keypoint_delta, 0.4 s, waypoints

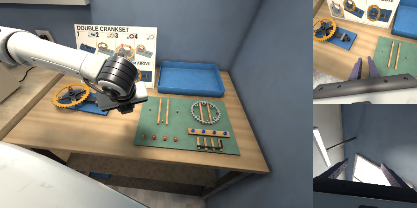R 134 -524 206, -41 -32 85, 15 90 41, 128. L -112 387 324, -15 89 43, 95 0 32, 23. Base. Head 22 48. Camera 1359, 0 74 67, 100 0 0

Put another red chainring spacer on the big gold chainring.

R500500500500500500500500500 L588514443510500501508499509 B500500500
